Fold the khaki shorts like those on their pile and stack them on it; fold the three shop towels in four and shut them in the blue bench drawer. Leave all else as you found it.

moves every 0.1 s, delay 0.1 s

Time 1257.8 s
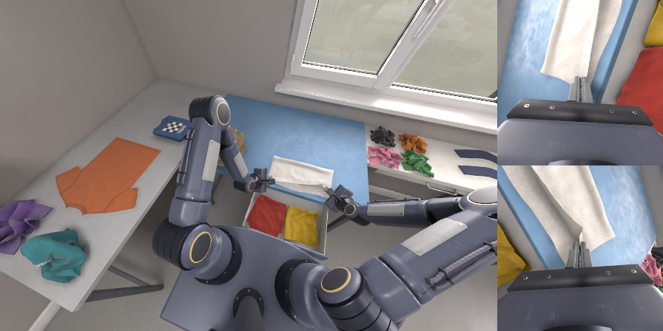C557 R599694339496567575556440557002e624584271 L530694355557567548497560420001e474582342

hold
hold
R500499501 L500499501
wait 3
R498499496500499500500 L499499499500498500500
R497498492500498500500 L499499500500497500500
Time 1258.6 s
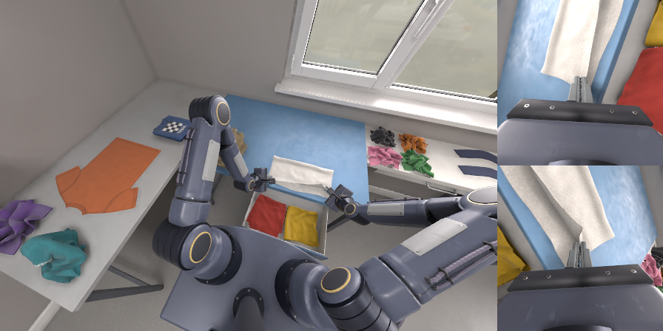C557 R599694339496567574556440557002e624584271 L531694355556567549498560420001e475582341

R498498491500497500500 L500499500500496500500
R498499491500496500500 L500499500500496500500
R498499494
hold
hold
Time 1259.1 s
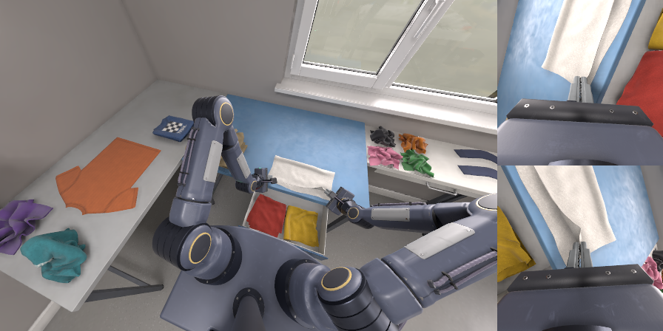C557 R598694336493567574554440559002e626584268 L531694355554567551502560420001e477581341

hold
hold
R499500499500500500510 L499499499501500500510
R499499499500500500507 L499499499500500500507
L499499499500500500500
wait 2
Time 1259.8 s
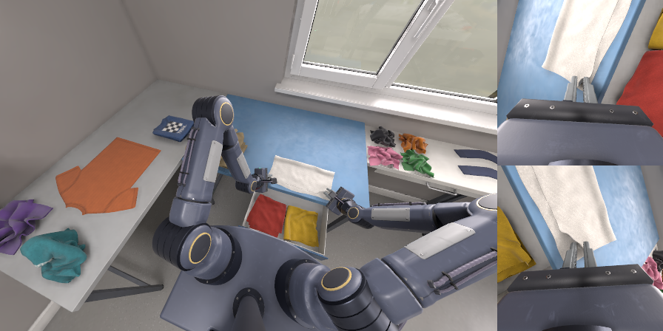C557 R598694335492567574554440560008e626584268 L531694355554567551501560420007e477581341

hold
R500499499500500500497
hold
R499499499500500499506
hold
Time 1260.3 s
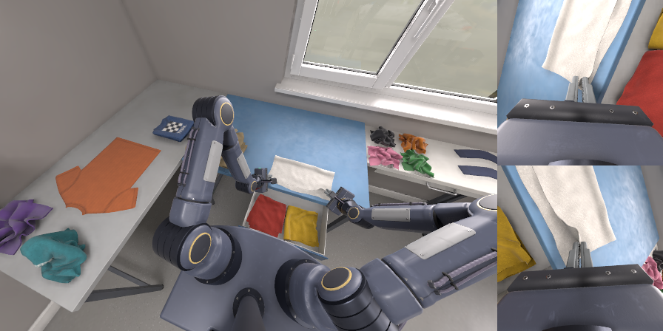C557 R598694335493567574553440560003e626584268 L531694355554567551501560420007e477581341

R499499500
hold
R499499500501500500508 L499499499500500500509
R499498499
R499498498500500500508 L499498499500500500517
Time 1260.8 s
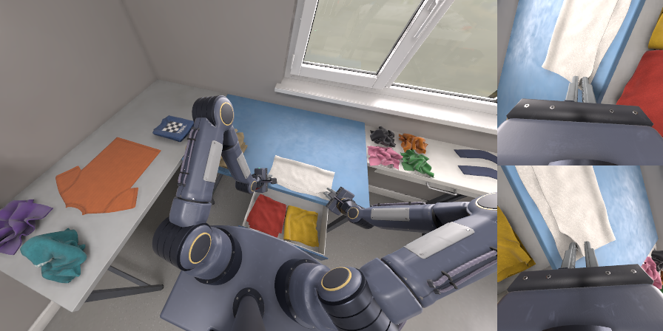C557 R598694335493566574553439559016e626584268 L530694355554567551501560420011e477581341

R500497498 L499497499
R500497498 L498497498
R500497497 L497496497
R500496495 L495496497
R501495492499500500500 L493495495
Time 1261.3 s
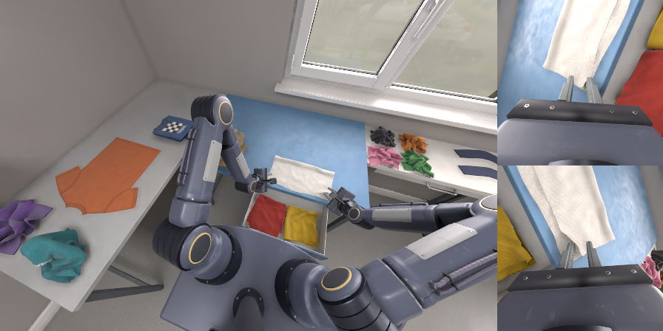C557 R599693334493567574553440559024e625583267 L530693354554567551501560420024e477580340

R502494490 L492495494499501500500
R503494488499499501500 L490494492
R503493487499499501500 L488493491499501500500
R504493485 L488492490499501500500
R503492485499499500500 L488493491498500501500
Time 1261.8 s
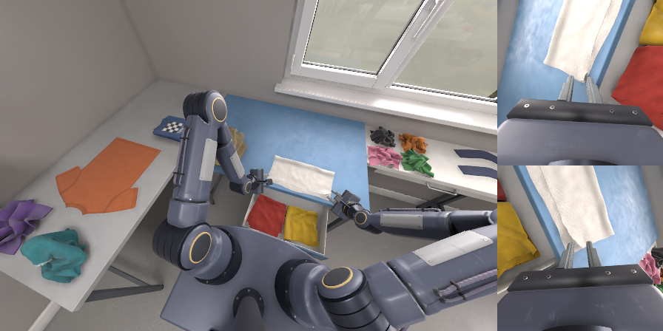C557 R601689328492568573553441561024e626578260 L524689350554568549500559419024e472576339

L492496494
R500498497 L497498498500500500500
L499500500
hold
hold
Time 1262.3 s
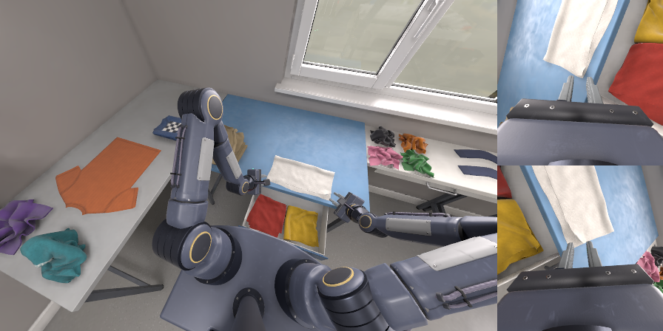C557 R601688326491569572553442562024e626577257 L522688349554569549500558418024e470574338

R499498500499499500505 L500498499499500500505
R500492503495495500500 L499493499496497503500
R500485507491491499508 L499487499493493505508
R501481508489489497500 L499483498492491506500
R501482508488488497503 L499484498491490505509
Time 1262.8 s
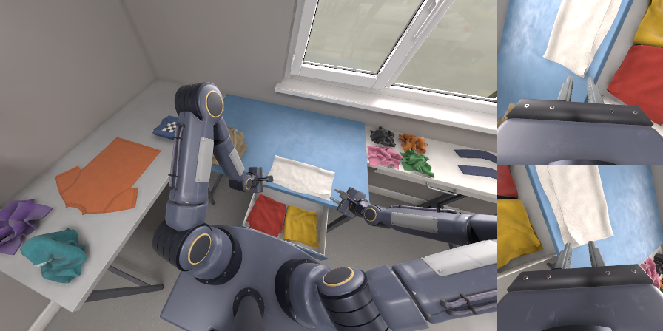C557 R601683328485576563544449574032e624572253 L522684349545576546503551414032e473565331

R501483509488488496500 L500485499491490505500
R502483510489488496504 L500486499490490504504
R499484510490487496500 L499486499491489504500
R499486510490487496503 L499487499491489503503
R498488511491487496500 L500488499491489502500
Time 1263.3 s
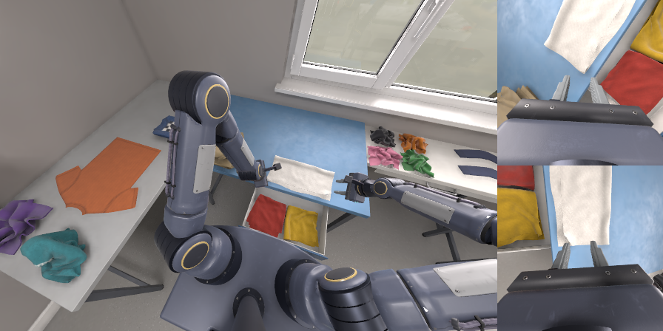C557 R602675334479588541522463590042e628576249 L522677348531586540518536408042e480552316

R498489511491487496503 L499490500491488502503
R497491511492487495500 L500491499492488502500
R497493511493487495500 L500493499493488502500
R497495512494487495500 L501494499494487501500
R497496513494486495500 L502494499493486501500
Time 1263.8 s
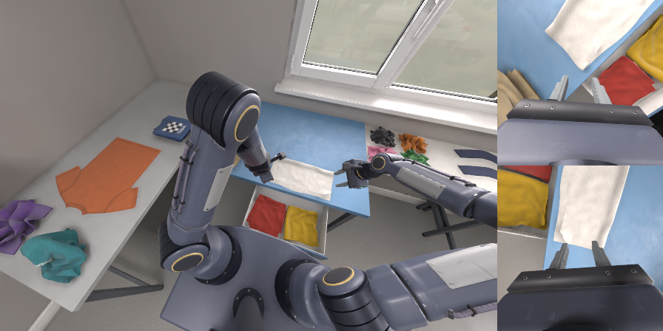C557 R601671340478595523496476597045e627579259 L523672348520592532538523410045e495548298

R496497513494486494500 L504494500493487500500e539509467
R495497513495486494503 L506494500494487500503e535511471
R494497514496485494500 L508495499494486500500
R494497515496484494504 L509495499494486500504
R493497515496484494500 L511496500494486499500
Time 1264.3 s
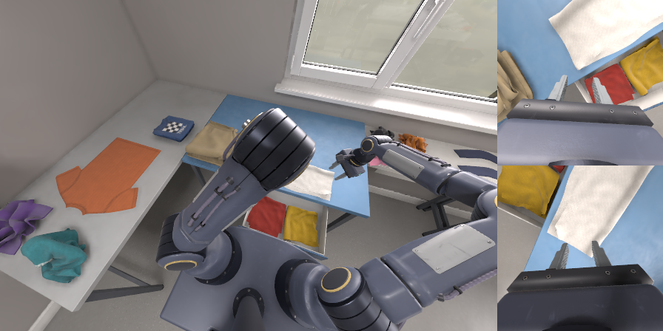C557 R599670347483598510470485594048e624582269 L526670348514596526558514419049e510552285

R491497516497484494500 L513496500494486499500
R490497517498483494500 L515497499495485499500
R491498516498483494500 L515497499496485498500
R490498517499482494500 L516497500496485498503
R489498518500482494503 L517497500495485498500
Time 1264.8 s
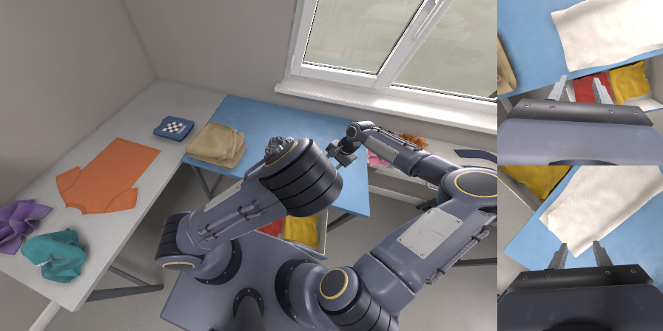C557 R595669357493600500439496579049e616586284 L535668348509598519579504439052e521560277

R488499518500481495500 L518498500496485498500e516517494
R489499517501482495500 L517499499497486499500
R493499510501489497500 L511499499498491499500
hold
hold
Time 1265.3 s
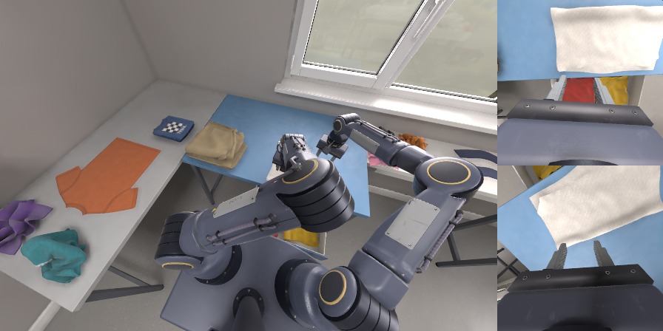C557 R591669364500600500421500562052e611588291 L542668348508598516590500456052e527566275

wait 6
R498499499 L498500499
hold
hold
L499499500
hold
L498501499499500501500
L497505496498499502500e499501506
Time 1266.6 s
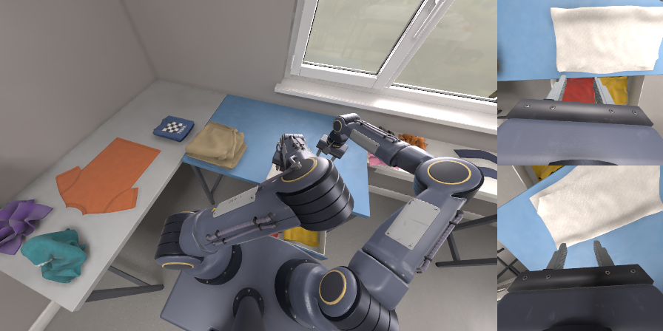C557 R591669364500600500422500562052e611588291 L542668348508598515590500456052e527566275

L497510493497499503500e497499511
L497515490495498505500e496498516
L497518489495498506500e495499521
L498519488495498507500e493499525
L501518488495498506500e491499528
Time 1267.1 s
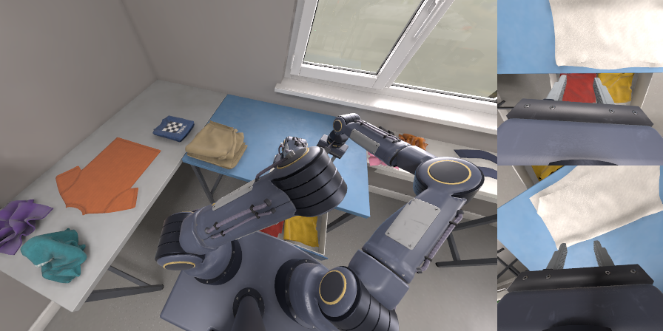C557 R591669364500600500422500562052e611588291 L541674345500600509591504458052e525565281

L506515490497498504500e489499529
L511512492499498503500e487499530
L516507495500498501500e486500530
L520503499502498498500e485500529
L523499502503498495500e485500526
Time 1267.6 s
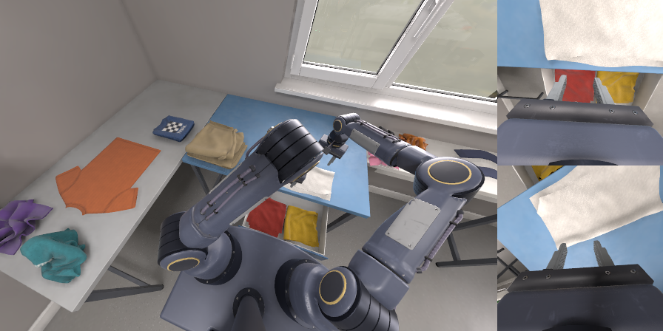C557 R591669364500600500422500562052e611588291 L547682340492600505592509461052e517565299

L524495503503498494500e486500524
L522493504503498494500e487501520
L519493505504498494500e489501516
L514493504503499495500e492501512
L508494502501499497500e495501507
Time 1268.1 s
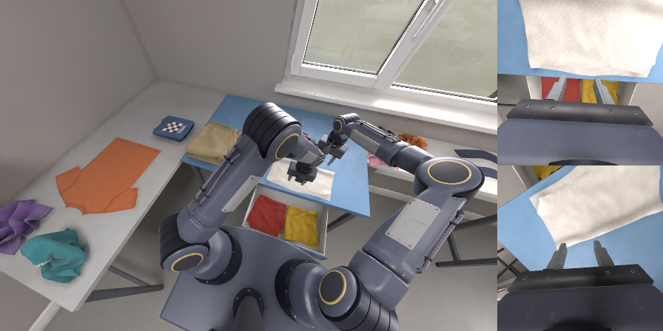C557 R591669364500600500422500562052e611588291 L559680342502599511594502465052e511565308

L503498500e498501503
L500499499500500499500
hold
hold
R489508506499494500500 L500503500
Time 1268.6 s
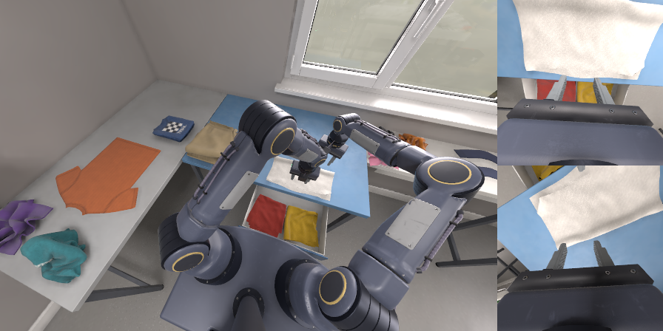C557 R591669364500600500422500562052e611588291 L561679343504599511594500465052e510565308

R480518513499489500500 L502506500499500501500
R477522515499488501500 L503508500
R479520513499488501497e488523518 L504508499499500500497
R482518511500489500497 L503509499499500500497
R483519510500490500500 L502510499499500500500
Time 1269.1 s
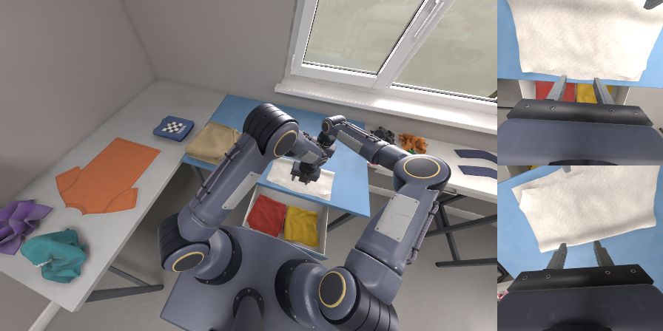C557 R582679370499600498411500546052e605598300 L563683343503599510594500465052e513569310

R486518509500493500500 L502511499
R488518507500494500500 L502511499
R492517504500496500500 L500511499499500500500
R495517502500497500500 L500512500
R497516501 L500514500500500500500
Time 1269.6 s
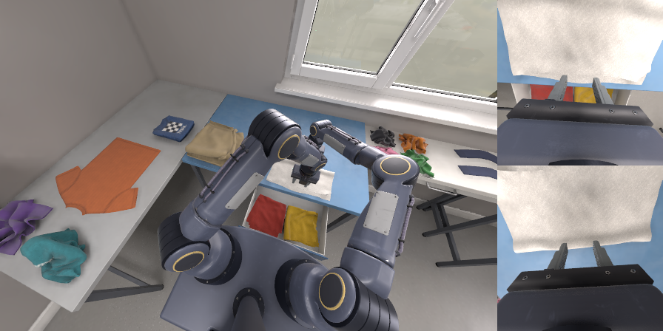C557 R576689374499600497407500536049e600606305 L564689343503600508594500465049e516573312

R499516500500500500500 L499516499
R499515499 L499515500
R499512499 L499514500
R499508499 L499510499
R499506499 L499506499
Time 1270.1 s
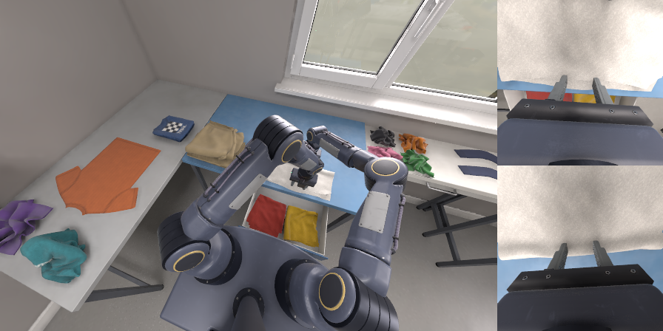C557 R576697374499600497406500535049e599610307 L564697343503600508594500465049e518579313

R500504499 L499503499
R500502500 L499502500
hold
R499501499
L499501499
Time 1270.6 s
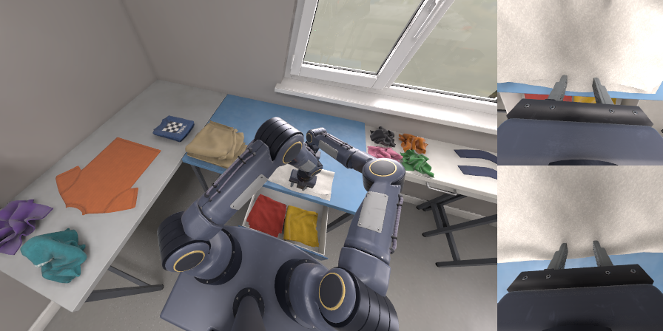C557 R576698375498600497406500535049e599611307 L564699343503600508594500465049e519579314

hold
R499500499500500500496 L499501499500500500496
hold
hold
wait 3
R499500499500500500496 L499501499500500500496
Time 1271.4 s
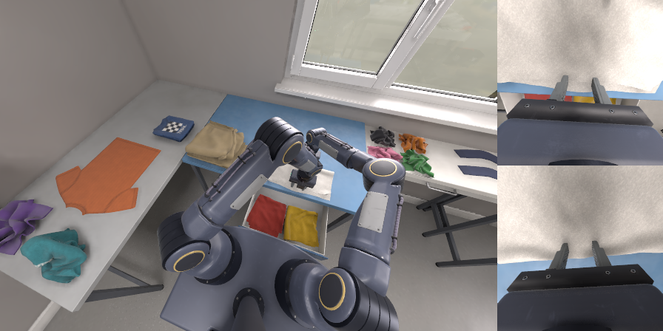C557 R576698375498600497406500535045e599611307 L564699343503600508594500465045e519579314

hold
R499500499500500500496 L499501499500500500496
hold
R499500499500500500496 L499501499500500500496
hold
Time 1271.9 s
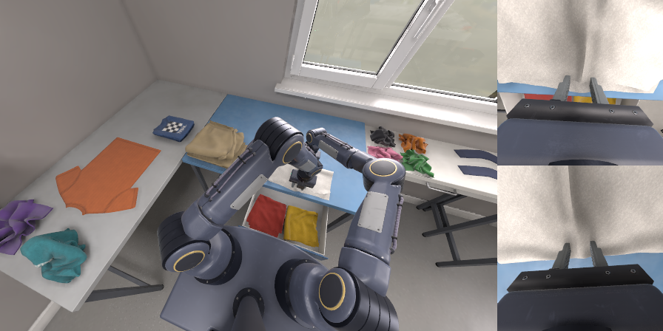C557 R576698374498600497406500535033e599611307 L564699343503600508594500465034e519579314

R500500499500500500497 L499501499500500500496
hold
R499500499500500500497
hold
R499500499500500500497 L498501499500500500496
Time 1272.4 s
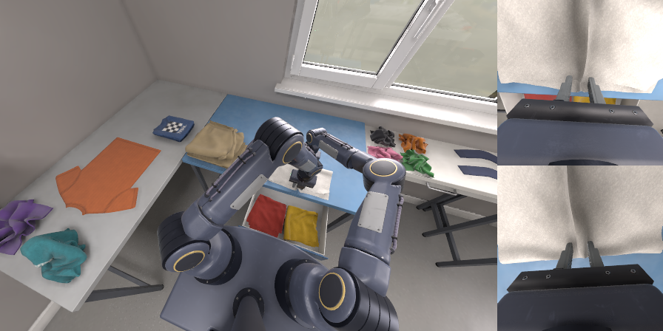C557 R576698374498600497406499535028e599611307 L564699343503600508594500465030e519579314

hold
hold
R500500499500500500497 L499501499500500500496
hold
R499500500500500500496 L499501499500500500496
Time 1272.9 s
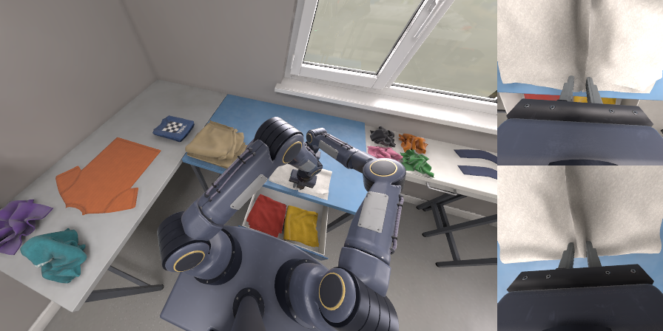C557 R576698374498600497406499535022e599611307 L564699343503600508594500465022e519579314

hold
R499500499
R499500499500500500496 L499501499500500500496
hold
hold
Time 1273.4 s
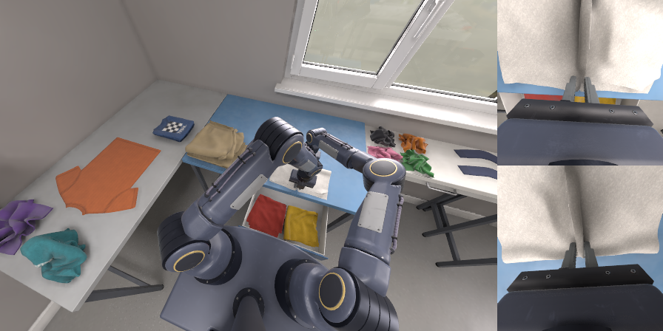C557 R576698374498600497406499535015e599611307 L564699343503600508594500465015e519579314

hold
R500500499500500500493 L499501499500500500492
R500500499500500500493 L499501499500500500492
R500500499500500499494 L499501499500500500495
R499500499500500499494
R499500500500500500494
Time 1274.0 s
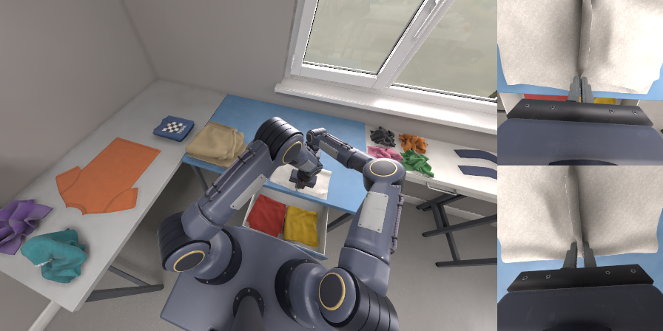C557 R576698374499600497406500535011e599610307 L564699343503600508594500465003e519579314

R500500500500500500495
R500501499500500500495
R500501499500500500495
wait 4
R500500499
R500499499
hold
R499498500
hold
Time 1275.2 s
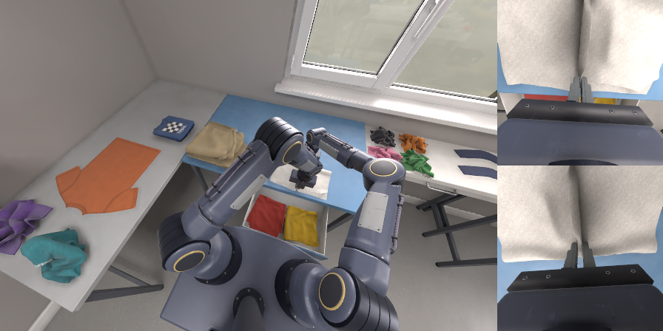C557 R576698374498600497406500535009e599610307 L564699343503600508594500465003e519579314

hold
hold
R499499499500500500507
R498499500
R498500500500500500510
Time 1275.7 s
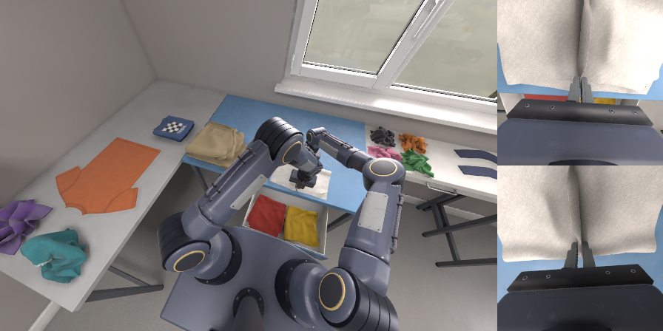C557 R576698374498600496406500535008e599610307 L564699343503600508594500465003e519579313

R497500500
R498499500500500500497
R498499500
hold
R498499499501500499496
